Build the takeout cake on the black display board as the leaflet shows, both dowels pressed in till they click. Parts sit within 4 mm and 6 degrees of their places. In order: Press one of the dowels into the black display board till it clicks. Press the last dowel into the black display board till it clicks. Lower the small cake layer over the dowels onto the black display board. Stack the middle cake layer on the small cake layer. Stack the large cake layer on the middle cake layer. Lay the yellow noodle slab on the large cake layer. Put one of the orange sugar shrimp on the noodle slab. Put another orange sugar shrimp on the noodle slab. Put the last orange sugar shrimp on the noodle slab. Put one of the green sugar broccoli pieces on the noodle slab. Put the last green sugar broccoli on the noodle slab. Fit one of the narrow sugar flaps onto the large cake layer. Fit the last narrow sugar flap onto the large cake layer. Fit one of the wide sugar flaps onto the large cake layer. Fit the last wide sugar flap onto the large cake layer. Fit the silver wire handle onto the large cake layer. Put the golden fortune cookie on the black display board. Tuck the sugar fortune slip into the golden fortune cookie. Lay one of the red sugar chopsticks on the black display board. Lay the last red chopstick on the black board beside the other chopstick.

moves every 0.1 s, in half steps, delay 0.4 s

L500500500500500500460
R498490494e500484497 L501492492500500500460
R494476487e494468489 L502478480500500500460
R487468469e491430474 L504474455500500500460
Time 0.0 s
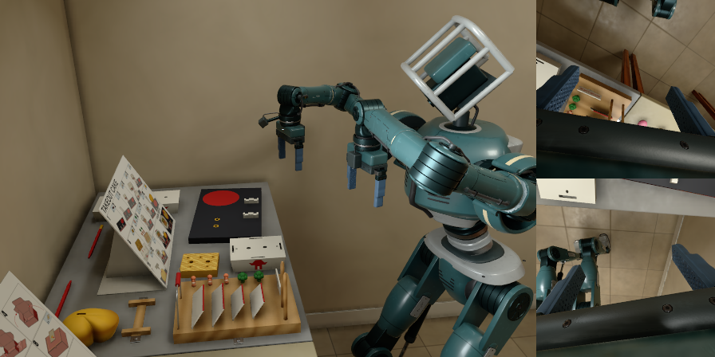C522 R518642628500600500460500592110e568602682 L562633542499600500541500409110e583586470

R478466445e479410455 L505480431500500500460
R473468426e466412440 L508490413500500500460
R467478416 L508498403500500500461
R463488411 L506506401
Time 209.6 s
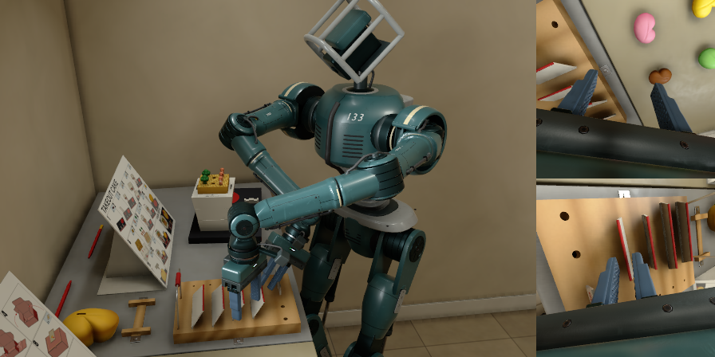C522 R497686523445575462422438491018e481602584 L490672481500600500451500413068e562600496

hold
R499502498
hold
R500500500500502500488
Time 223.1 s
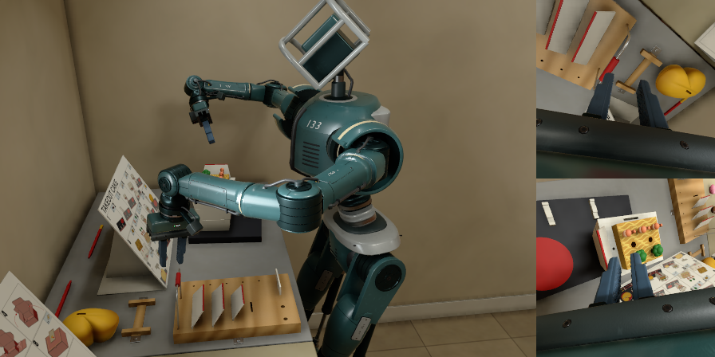C522 R452637669530578445500443418014e507607715 L447659507483598505412487454026e518602467

L590548514501526536500
L588550515499524537500
L574554517497520531500
L558558517498516523500
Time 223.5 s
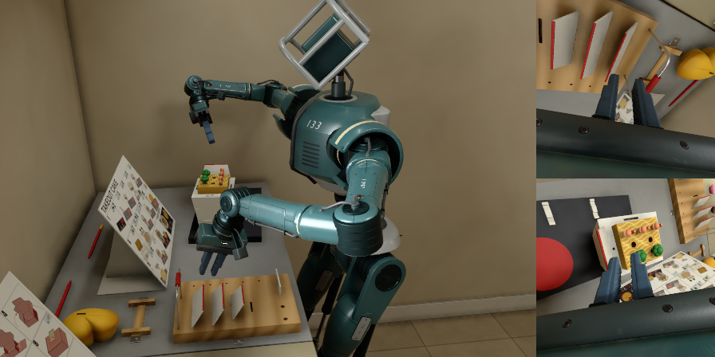C522 R452637669530578445500443418014e507607715 L467668509459590514411464472018e544608456

L536550515499510514500
L515540511499504508500
L502522506
L498508501
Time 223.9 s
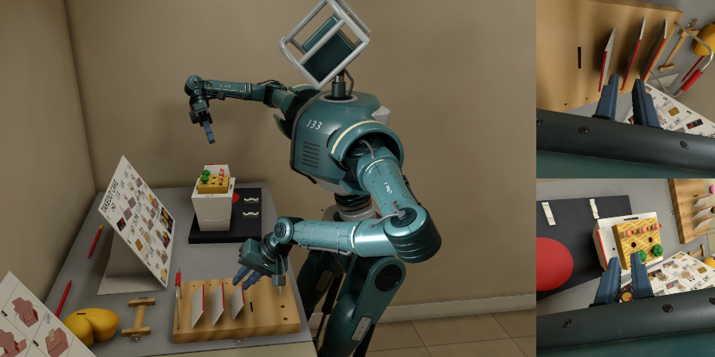C522 R452637669530578445500443418014e507607715 L485679513441578521419443487018e568611454

hold
hold
L489508506499502498500
L481516511
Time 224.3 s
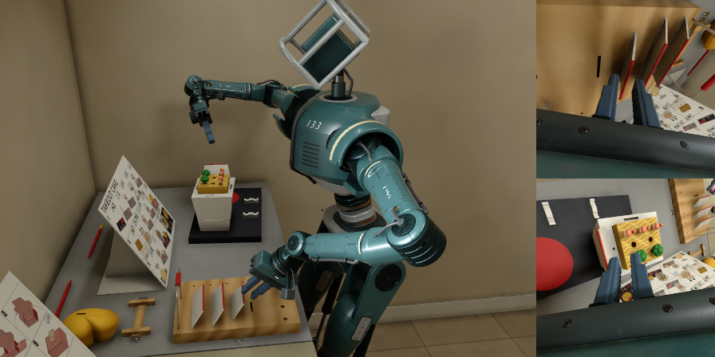C522 R452637669530578446500443418014e507607715 L488686515438575523422438490018e571613455

L478522511500502500500e477530504
L479524509e481532505
L481524508e483528504
L482518507e485524504
hold
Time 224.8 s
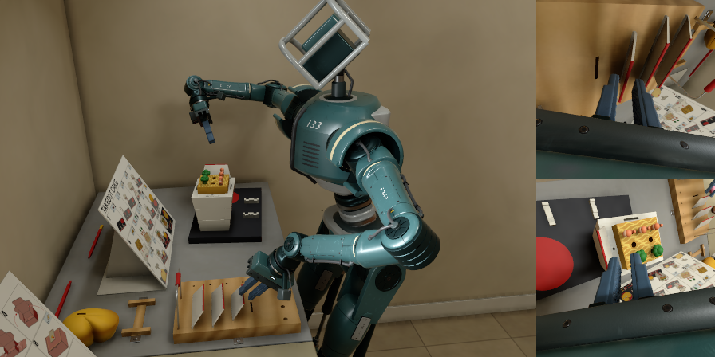C522 R452637669530578446500443418014e507607715 L486688516439575523421439491018e567615455

L498502501
hold
L500500500500500500488
hold
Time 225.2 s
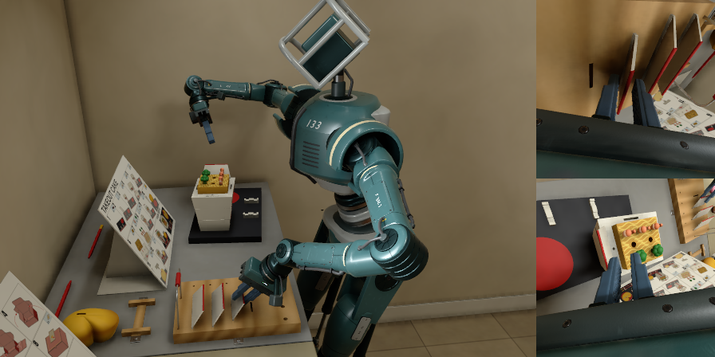C522 R452637669530578446500443418014e507607715 L482693518439575524421439492018e563622456

hold
hold
hold
hold
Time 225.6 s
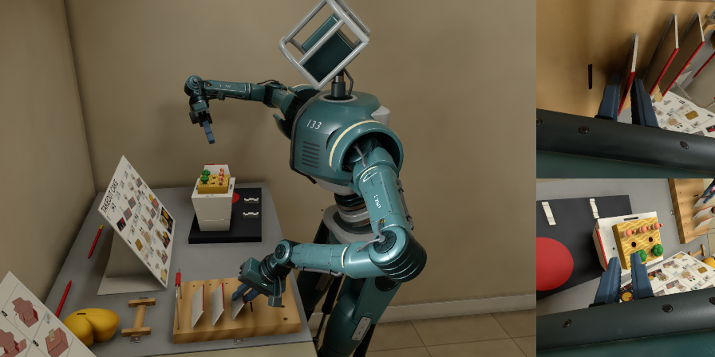C522 R452637669530578446500443418014e507607715 L482693518439575524421439492011e563622456

L500484500
L500466500e512490498
L499448508500502500500e510490500
L496438524500506500500e496488498
L488434551499518498500
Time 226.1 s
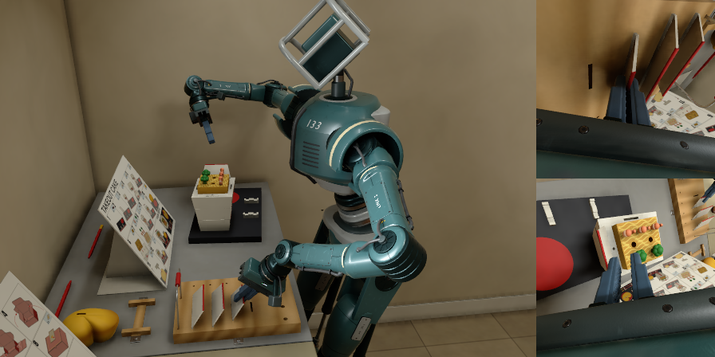C522 R452637669530578446500443418014e507607715 L482693518439575524421439491003e563622456

L481436578499530498500
L478440593499542498500
L478446599499552498500
L478452599499558498500e397496520
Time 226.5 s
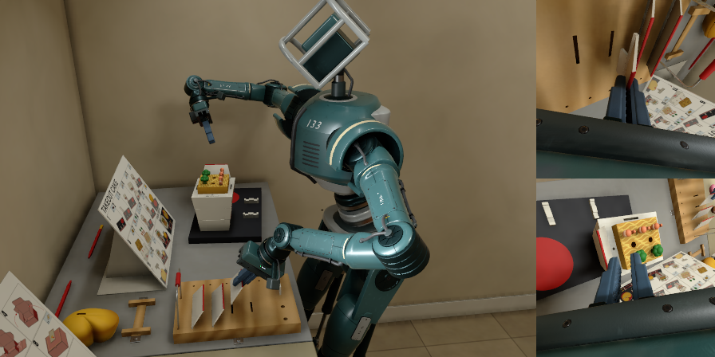C522 R452637669530578446500443418014e507607715 L481681522440575526421439494003e564620455

L476454600499560498500e389490529
L475458599499558498500e388488541
L474460600499558498500e387488552
L474464600500556497500e390490565
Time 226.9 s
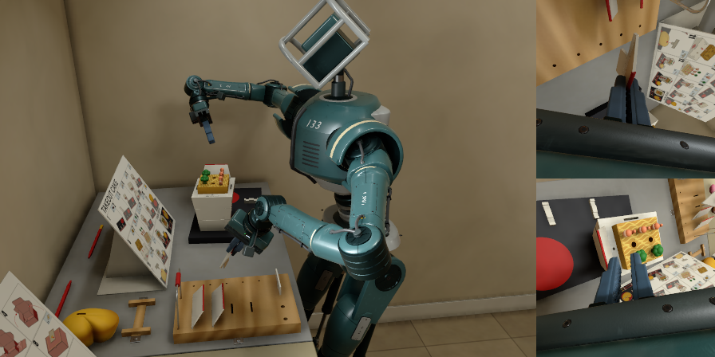C522 R452637669530578446500443418014e507607715 L476669542453577543423440522003e548622457

L472466601500556497500e395494577
L474468600500554500500e401494590
L474472600500554500500e410494598
L474474600502552499500
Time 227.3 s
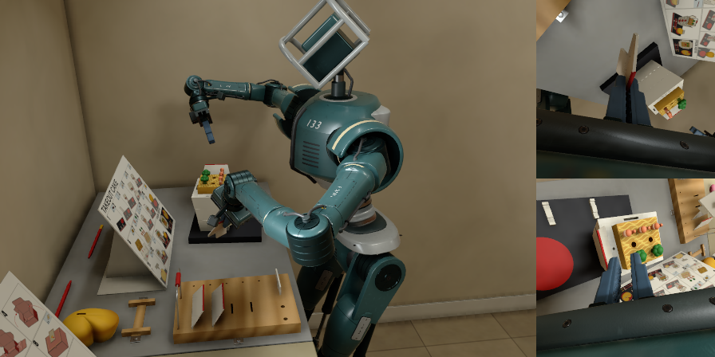C522 R452637669530578446500443418014e507607715 L470660564477578558439442554003e523619466

L474476600502552499500
L474482600500548500500
L474486600500544500500e451478632
L477498592501534502500e467482621
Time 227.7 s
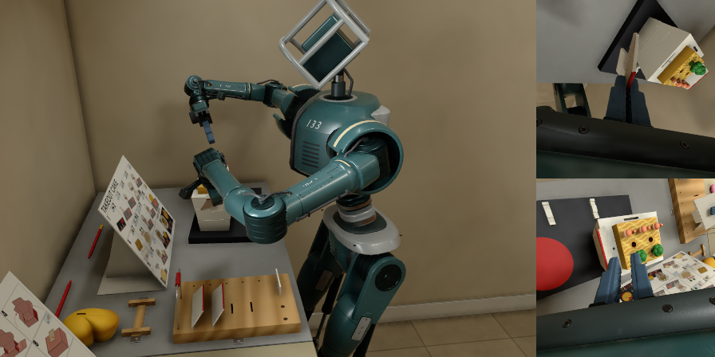C522 R452637669530578446500443418014e507607715 L464653586504578562465443574003e501618484

L480508582501522502500
R500500500 L486518558500512500500
L491520533500506500500
L493514514
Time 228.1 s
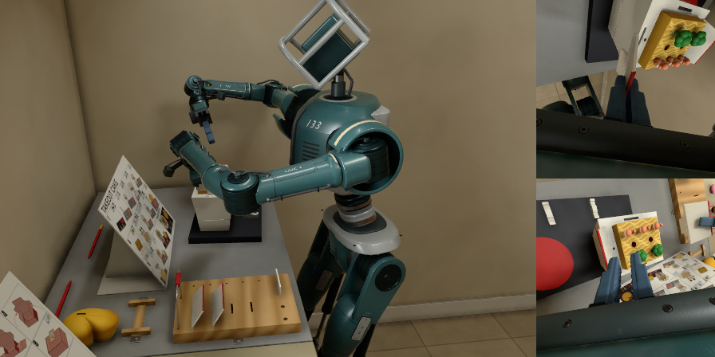C522 R452637669530578446500443418014e507607715 L458650608526578557492443582003e487615512

L497506503
hold
hold
L497510500501496502500
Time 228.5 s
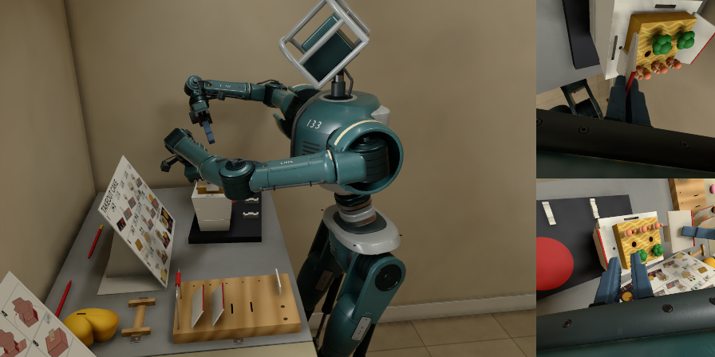C522 R452637669530578446500443418014e507607715 L456653619532578554500443582003e485614531

L494520499
L496522498501498502500
L498518501
L500516500500498500500
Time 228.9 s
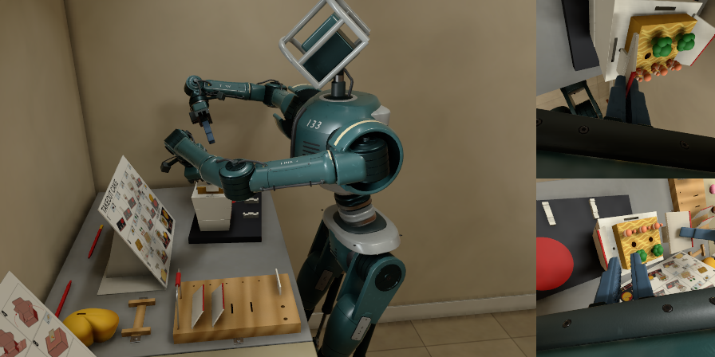C522 R452637669530578446500443418014e507607715 L455654619531578555500443582003e485615531

L500512500
L500508500
hold
hold
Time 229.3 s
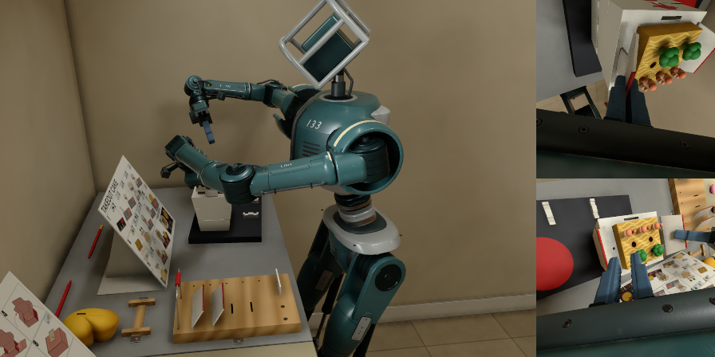C522 R452637669530578446500443418014e507607715 L455658619530578556499442581003e485617530

hold
L500510500502502499500
L501520502500502497511
hold
L500504500
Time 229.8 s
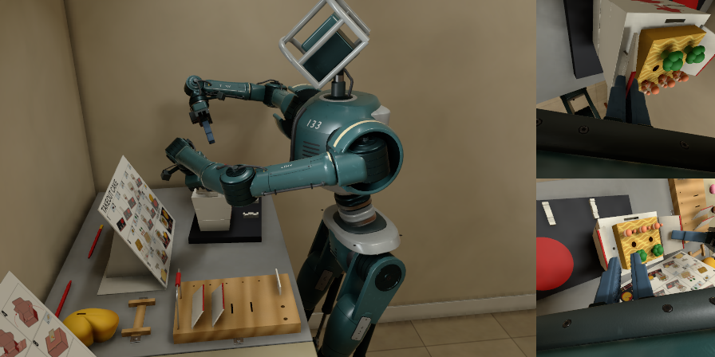C522 R452637669530578446500443418014e507607715 L455660619529578556498442582003e485618530

hold
hold
hold
R502482490500498503504 L494484489
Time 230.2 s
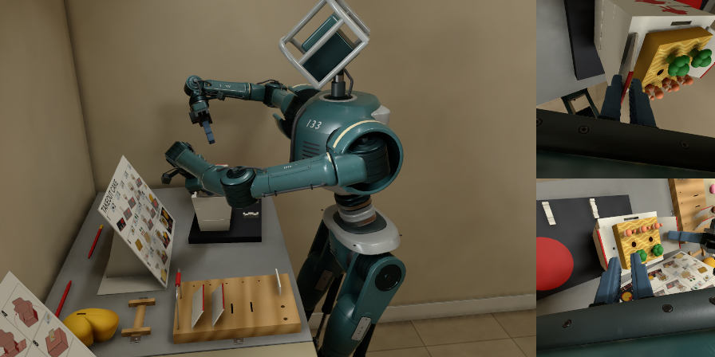C522 R452637669530578446500443418014e507607715 L455662620531577555498442581014e486620531

R504464473498494507500 L487466475
R507464442493482519500 L479454453
R508474416489468530500 L475452435498500501500
R503490404486458540500 L471464415494500505500
R502502405484454544500 L471480402489502506500
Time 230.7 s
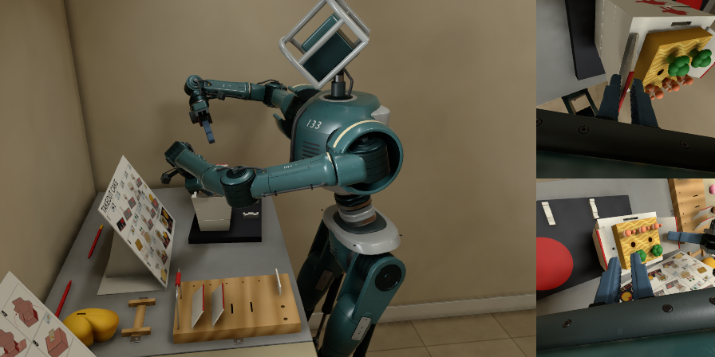C522 R452635669530578446501443418014e507607715 L454661619531577555498442582014e485619531

R498508416484452547500 L471494396485502507500
R494512427487450547500 L473500395482500510500
R494514433488450549500 L473506392481500511500
R493514435490450547500 L473508392481500511500
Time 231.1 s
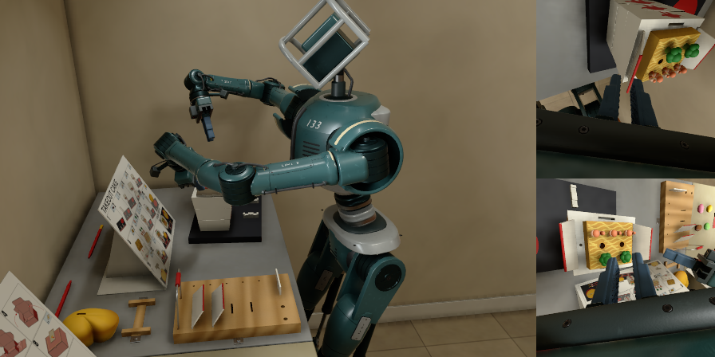C522 R453630652525580446530441425018e504604714 L449652605529579554499444583014e485613522

R493516435490450547500 L475512391481500511500
R496518436491450546500 L474512394479500512500
R497518437495450548500e473476483 L473516392478500511500
R497516437497450547500e468476483 L473516392481500511500
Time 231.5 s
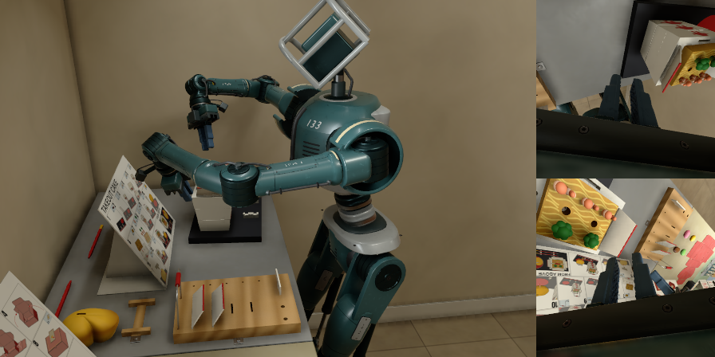C522 R452632635516583446574453451018e499601713 L443651581524587543503455589014e487609509

R499516439497450547500e465478477 L475518391481500511500
R500520438499450545500 L476520393481500511500
R501518439500450547500 L476524395481500511500
R504520439503448547500 L473526395481500511500
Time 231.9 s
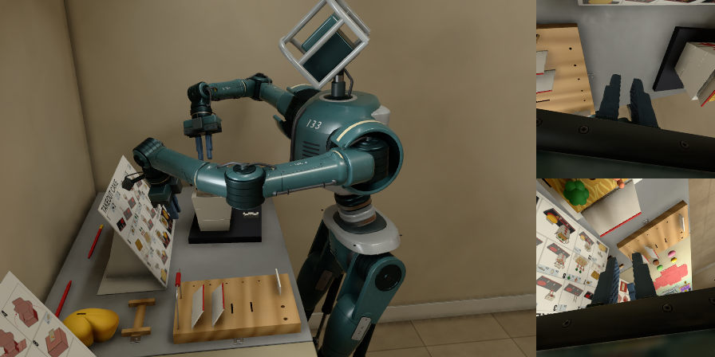C522 R451636621507584447598483487018e492597709 L437654557516594529506470595014e491606499

R504522439504448546500 L474530394481500511500
R506522441506450545500 L477534400482498510500
R508522441509450545500 L480540413486498509500
R508520441509448545500e454476447 L484544427491500505500
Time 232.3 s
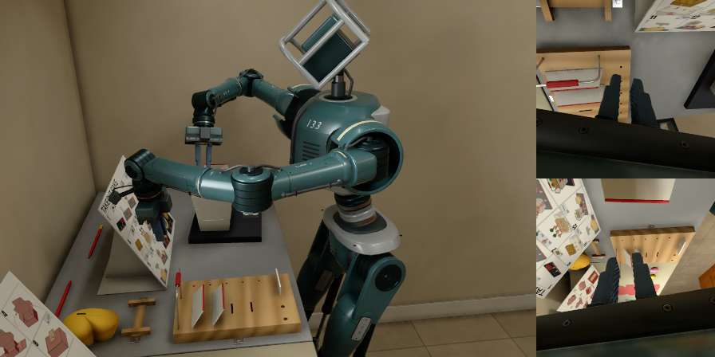C522 R451640607498585447595518526018e484593704 L432658534508598515508484598014e495604492

R511522441510448544500e454476442 L489540449494500502500
R512524443511448545500e456478438 L492528475
R515524443513448544500 L498516491
R517522445514450543500
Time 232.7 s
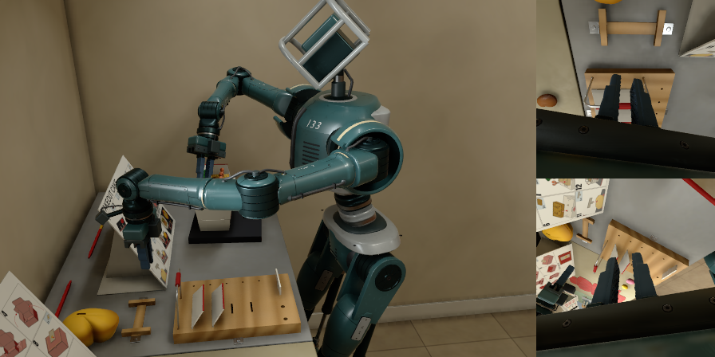C522 R452645594489585449566545560018e474589694 L427666512501600503508497600014e498606487

R517524445517450543500 L500500500
R519526445517450543500
R519526445520448543500
R521526447522450542500e478480399
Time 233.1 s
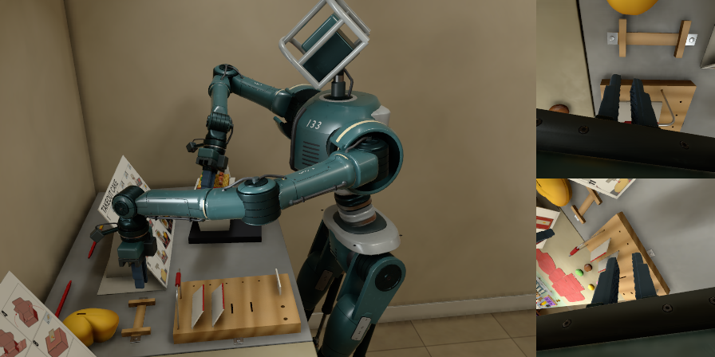C522 R455650580480585451520553583018e464584680 L426672505500600500508500600014e498609487

R522526445523450541500
R522526445524450542500
R523528447526450541500
R523528447528452540500
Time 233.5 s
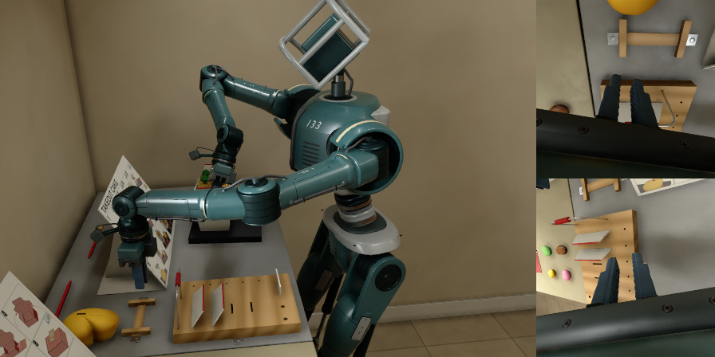C522 R459655568471583453470539587018e456581661 L426673505500600500508500600014e498609487

R522526448528452540500
R525530448529452538500
R525532446532452539500
R525534443533452537500
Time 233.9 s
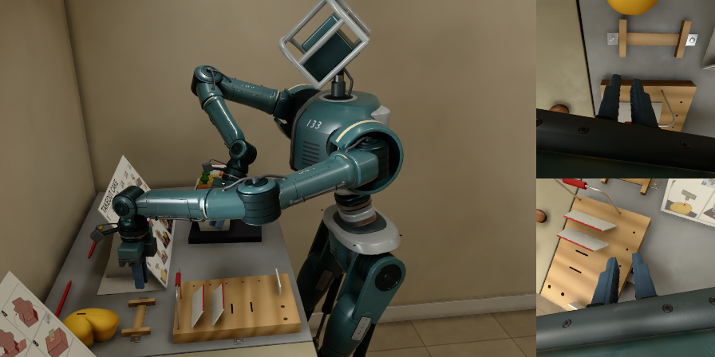C522 R464661556462582456431507572018e455578637 L426672505500600500508500600014e498608487

R523540434535454536500e542528400
R520548427534456534500e526566419
R511556426527464527500e513592440
R500554435519474520500e505598462
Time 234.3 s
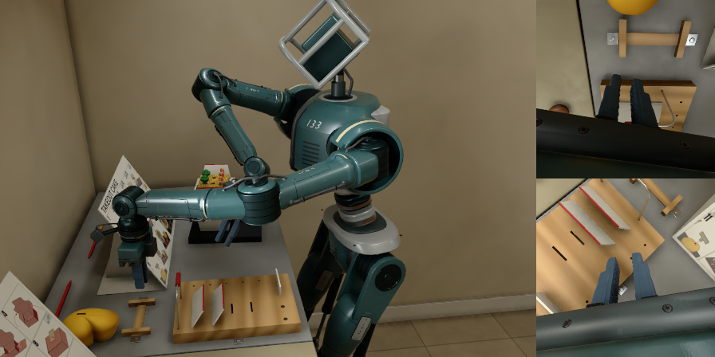C522 R470668544454579459413470540018e461576612 L426672505500600500508500600014e498608487

R494542455512484511500e497578487
R490530475505492506500e493558501
R491516489
hold
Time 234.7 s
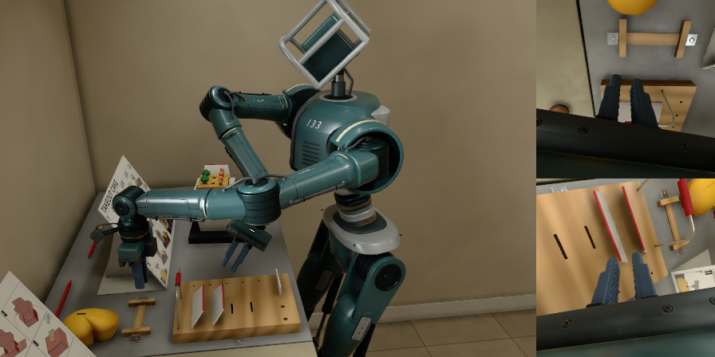C522 R474678528447576462418443501018e468588594 L426672505500600500508500600014e498608487

R500500500
hold
R499500498
R496508493e497522503
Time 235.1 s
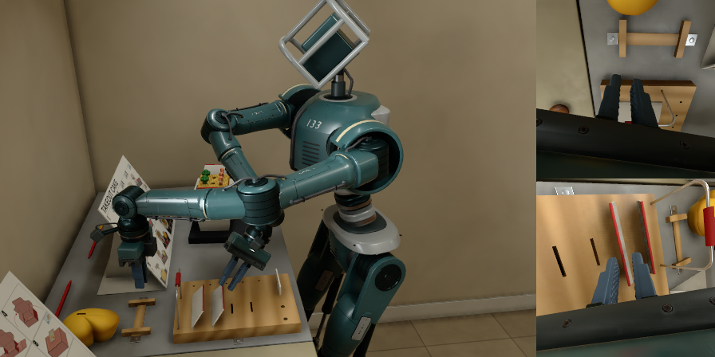C522 R472685522445575463422438491018e467600592 L426672505500600500508500600014e498608487

R494518484e495544507
R489524483e495552509
R483526486e495546512
R483522488e498530507
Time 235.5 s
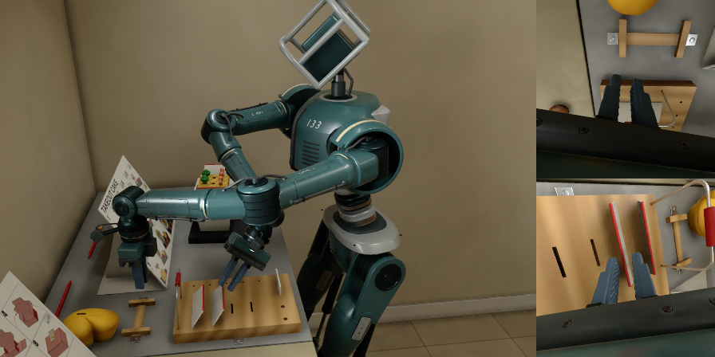C522 R472685521445575463422438492018e467600592 L426673505500600500508500600014e498608487

R485518492e501518502
R492510494
hold
hold
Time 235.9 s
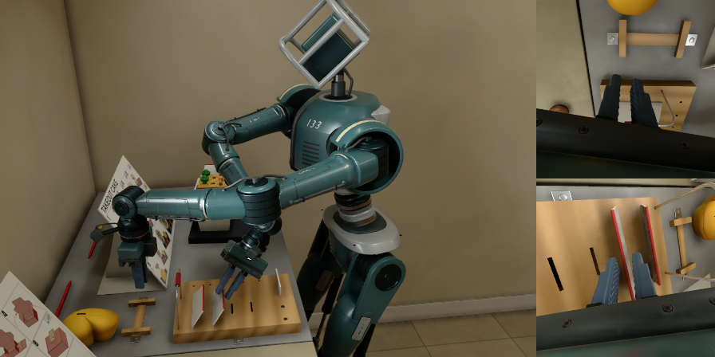C522 R470690518445575463422438492018e466610594 L426672505500600500508500600014e498608487

R500500500500500500488
hold
hold
hold
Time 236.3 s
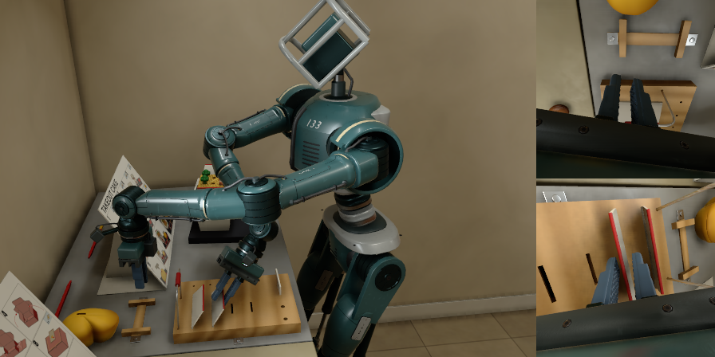C522 R468693517445575463422438492018e467613594 L426672505500600500508500600014e498608487

hold
hold
R498484501
R498466501
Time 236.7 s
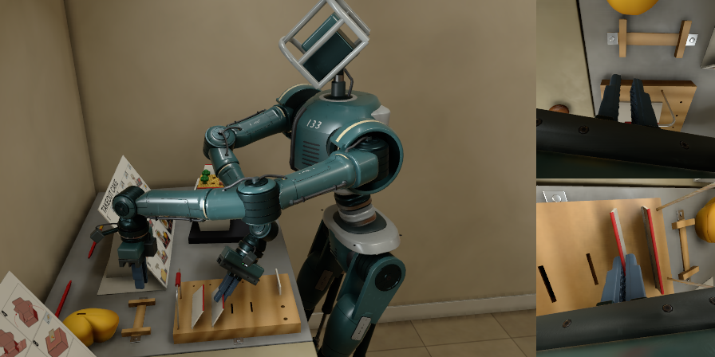C522 R468693517445575463422438492003e467613594 L426672505500600500508500600014e498608487

R501448502500502500500
R504436507500506500500
R502424527500518500500
R497416549500534500500
R492420566497548500500
